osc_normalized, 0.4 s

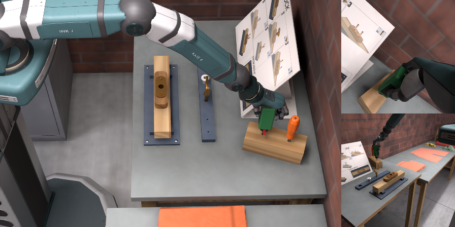R 770 134 180, 1 5 -100, 99 10 2, 37, tips 17 19 124, 23 71 125, 6 70 125. Camera 625 -888 1603, -9 56 -82, 99 15 0

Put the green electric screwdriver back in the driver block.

[-0.001, 0.000, -0.009, 0.000, 0.000, 0.000, 0.18, -0.008, -0.096, 0.015, 0.002, 0.046, 0.008, 0.001, 0.057, 0.013]
